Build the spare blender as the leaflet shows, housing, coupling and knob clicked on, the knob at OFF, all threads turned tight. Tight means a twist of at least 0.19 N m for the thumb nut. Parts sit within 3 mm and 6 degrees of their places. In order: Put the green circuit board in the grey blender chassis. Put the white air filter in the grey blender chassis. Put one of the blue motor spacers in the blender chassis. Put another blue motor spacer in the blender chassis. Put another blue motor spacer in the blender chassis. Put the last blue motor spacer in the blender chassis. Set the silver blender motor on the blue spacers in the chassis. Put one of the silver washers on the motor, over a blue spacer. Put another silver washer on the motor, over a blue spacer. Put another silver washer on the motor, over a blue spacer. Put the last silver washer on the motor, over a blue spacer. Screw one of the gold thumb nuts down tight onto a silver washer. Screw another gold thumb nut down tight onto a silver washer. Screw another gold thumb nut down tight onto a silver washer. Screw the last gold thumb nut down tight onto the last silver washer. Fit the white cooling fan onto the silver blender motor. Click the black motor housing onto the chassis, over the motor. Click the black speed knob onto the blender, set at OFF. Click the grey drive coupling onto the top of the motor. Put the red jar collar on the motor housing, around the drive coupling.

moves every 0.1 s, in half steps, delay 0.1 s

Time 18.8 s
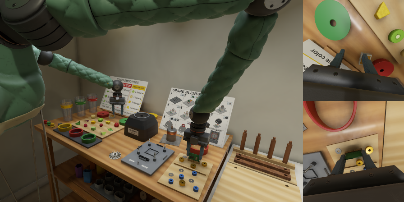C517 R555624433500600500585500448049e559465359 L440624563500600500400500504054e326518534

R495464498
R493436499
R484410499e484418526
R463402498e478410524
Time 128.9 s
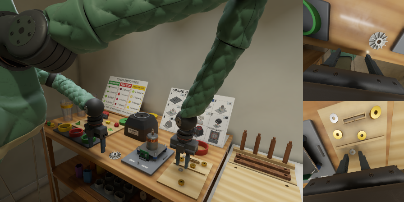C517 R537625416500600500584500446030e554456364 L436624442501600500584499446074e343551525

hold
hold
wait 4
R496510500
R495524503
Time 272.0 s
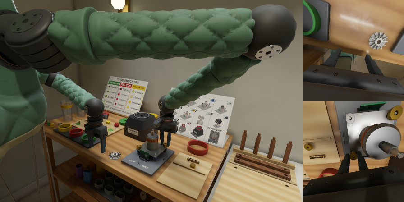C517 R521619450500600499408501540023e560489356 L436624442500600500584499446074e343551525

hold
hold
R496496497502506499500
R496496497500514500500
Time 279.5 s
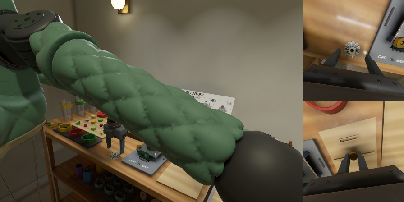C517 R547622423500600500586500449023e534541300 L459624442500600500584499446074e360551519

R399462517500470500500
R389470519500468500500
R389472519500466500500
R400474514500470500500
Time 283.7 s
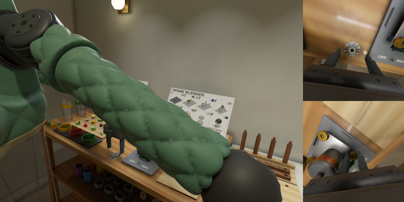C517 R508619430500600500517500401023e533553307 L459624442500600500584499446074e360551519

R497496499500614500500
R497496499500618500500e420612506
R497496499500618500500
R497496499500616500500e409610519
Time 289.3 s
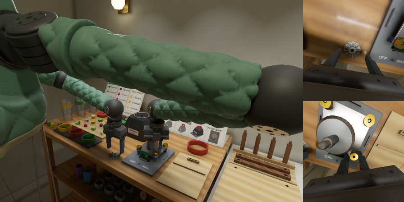C517 R508619430500600500600500494027e550519319 L459624442500600500584499446074e360551519

R498498496499606498500e494524496
R496498497499616498500
R496496500500616500500e487540491
R496496500500618500500
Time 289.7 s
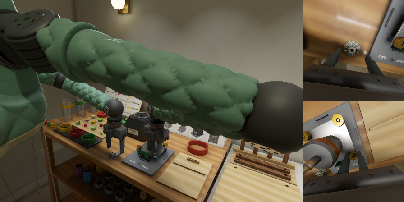C517 R508619429501600499568499427024e547526316 L459624442500600500584499446074e360551519

R496496500500618500500
R496496500502620499500
R496496500502618499500
R496496500500618500500
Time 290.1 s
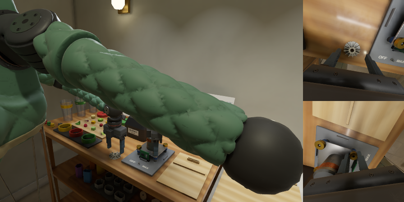C517 R508619429501600499489499401024e541540311 L459624442500600500584499446074e360551519

R496496500500618500500
R496496500502620499500
R496496500502618499500
R496496500503618501500e420614495
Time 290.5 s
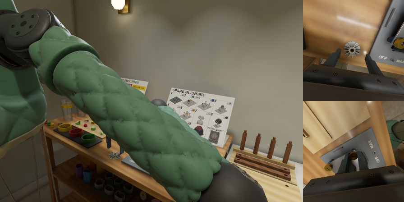C517 R508619429500600498418499443024e529559306 L459624442500600500584499446074e360551519

R496496500503618501500
R496496500502618499500e408614512
R496496500500620500500
R494496501500618500500e397612531
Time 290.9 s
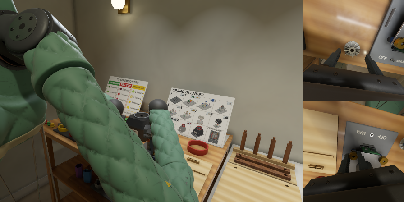C517 R508619429500600499403500526024e512582305 L459624442501600500584499446074e360551519

R495496503502618499500
R496496502503616501500e390606548
R496496500503614501500e408584548
R496496500503614501500e447548533
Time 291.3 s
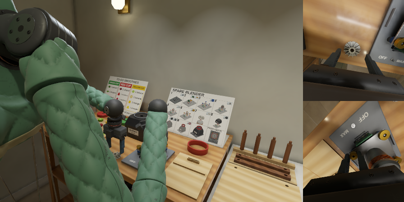C517 R508619429499600499455500589024e490604312 L459624442500600500584499446074e360551519

R496496500502614499500e481516516
R496496500500612500500e496506511
R496496500500612500500e502502508
R496496500501598502500e513494500
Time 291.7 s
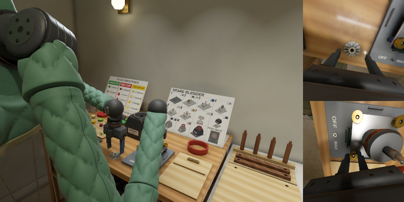C517 R508619429500600500535500594024e482610315 L459624442500600500584499446074e360551519

R496496500500580500510e531480491
R496496500500530500506e549464482
R496496500500476500500
R499496498503428501500
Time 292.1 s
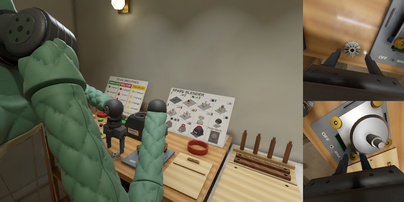C517 R508619430500600500568500573031e487606313 L459624442501600500584499446074e360551519

R499498498501400502500
R499496498501384502500
R499496498501382502500
R496496497503380501500
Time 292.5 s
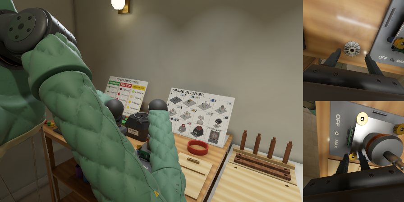C517 R508619430499600500503500600030e506588306 L459624442500600500584499446074e360551518

R496496497502378499500
R496496497500380500500
R497496499500380500500
R497496499501380502500
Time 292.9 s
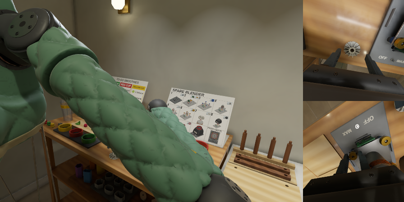C517 R508619430499600499425500566030e525564305 L459624442501600500584499446074e360551519

R499496498501382502500
R499496498501384502500
R496496497501382502500
R497496499503382501500
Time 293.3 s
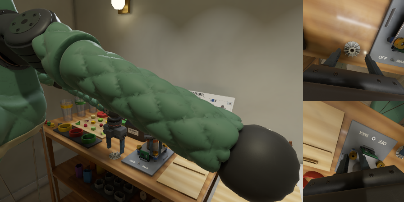C517 R508619430499600499401499486030e539543310 L459624442500600500584499446074e360551519

R497496499502380499500
R496496497500380500500
R497496499500382500500e530440534
R499496498501380502500
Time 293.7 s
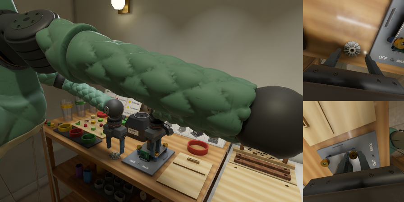C517 R508619430500600499447499415030e547528316 L459624442500600500584499446074e360551519

R499496498500382500500e520458526
R497496499500380500500
R496496497500384500500e515466526
R497496499500388500500
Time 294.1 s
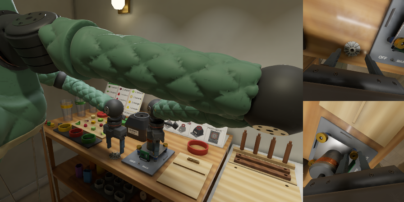C517 R508619430500600499530499405030e550520320 L459624442500600500584499446074e360552519

R496496497500386500500
R497496499501386502500e508482516
R499498498501388502500
R499498498502396499497
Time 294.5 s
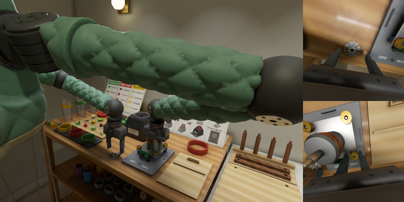C517 R508619430500600500590500457030e551516322 L459624442500600500584499446074e360551519

R496496497502412499500e497510499
R496496497500438500500e494524496
R497496499500472500500
R497498499500492500500
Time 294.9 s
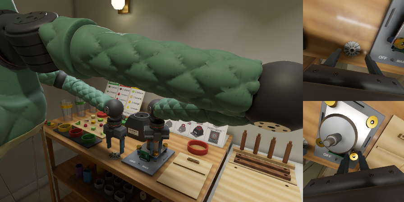C517 R508619430500600500599500511027e550518320 L459624442500600500584499446074e360551519

R497496499
hold
hold
hold
R498496496500526500492
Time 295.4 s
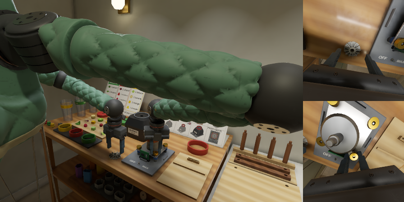C517 R508619430500600500599500512027e550519320 L459624442500600500584499446074e360551519

R496496497499556498500
R497498499499586498500
R497498499500602500500
R496498497500614500500
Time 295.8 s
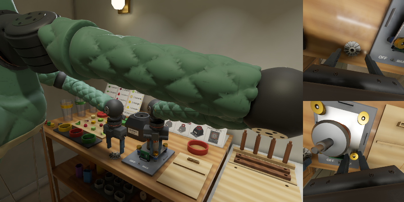C517 R508619430500600500597500477027e549521319 L459624442500600500584499446074e360551519

R494496496500618500500
R494496496500620500500e478556482
R492496497501618502494
R493496499501618502500
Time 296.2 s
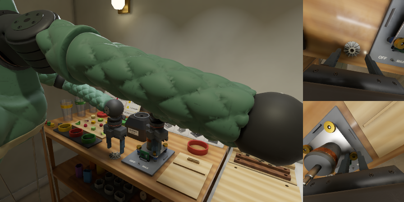C517 R508619430501600499547499412024e545532314 L459624442500600500584499446074e360551519

R493496499500618500500
R493496499502622499500
R492496502503620501500
R492496502503620501500
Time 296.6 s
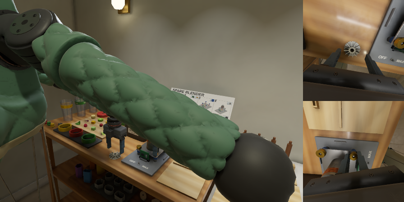C517 R508619429501600498463499407024e536549308 L459624442500600500584499446074e359551519

R493496504503618501500
R495496503501618502500e420614497
R495496503503620501500
R496496504502622499500e405620511
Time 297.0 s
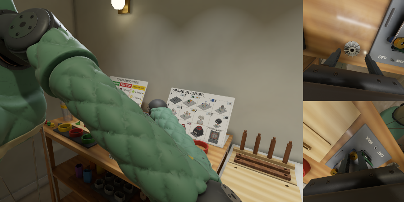C517 R508619429500600498406499467024e521570305 L459624442501600500584499446074e359551519

R496496504502622499500
R496496504503620501500e395616532
R497496504503620501500
R496496502502616499500e388604549
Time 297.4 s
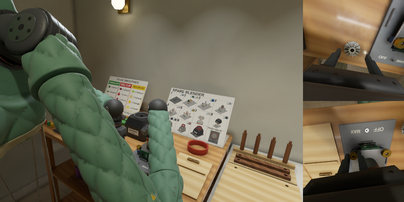C517 R508619429499600498415500552023e501594308 L459624442500600500584499446074e360551519

R496496502502618499500e405584547
R496496502502614499500e450544529
R496496502502614499500e485516514
R496496502502614499500e497506508
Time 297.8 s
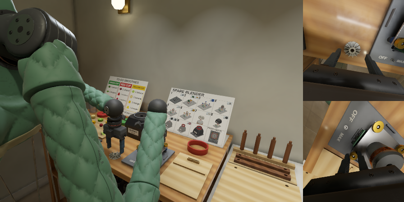C517 R508619429499600499482501598023e483609315 L459624442501600500584499446074e360552519

R498496501502614499500e499504507
R497496499502604499500e512494501
R497496499500580500510e529480490
R497496499500536500507e547464483
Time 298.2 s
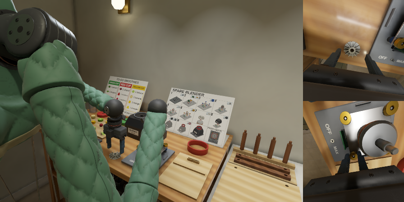C517 R508619430500600500557500582023e483609315 L459624442500600500584499446074e360551519

R497496499500480500500
R497496499502432499500
R496498497501400502500
R498496496501384502500
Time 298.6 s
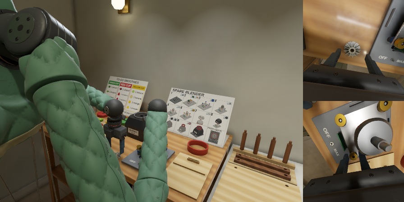C517 R508619430500600500554500584030e494600310 L459624442500600500584499446074e360551518

R499496498501380502500
R497496499503380501500
R497496499502380499500
R496496497500380500500
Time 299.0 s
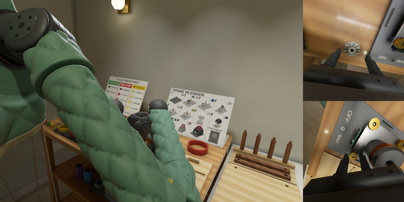C517 R508619430499600500472500596030e515577305 L459624442500600500584499446074e360551518

R496496497500382500500
R497496499501382502500
R497496499501382502500
R499496498501380502500
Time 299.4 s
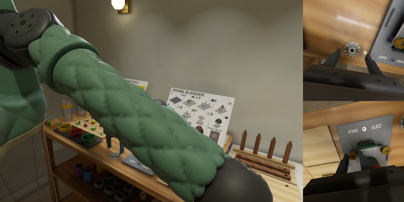C517 R508619430499600499409500541030e532554307 L459624442500600500584499446074e360551519

R499496498501380502500
R499496498500380500500
R497496499502382499500
R496496497501380502500
